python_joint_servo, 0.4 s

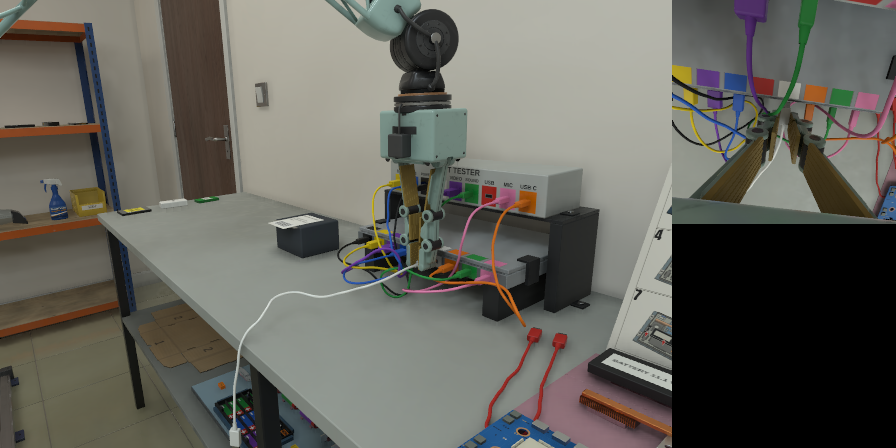R joints 26 44 84 0 52 -26, 821 -390 92, 0 0 -100, 0 -100 0, 15. Torso joints 22. Camera 268 -917 343, 56 79 -25, 81 -59 -4
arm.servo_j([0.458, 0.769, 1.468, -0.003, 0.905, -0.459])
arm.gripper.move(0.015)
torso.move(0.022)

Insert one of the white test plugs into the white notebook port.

arm.servo_j([0.457, 0.772, 1.466, -0.003, 0.903, -0.458])
arm.gripper.move(0.000)
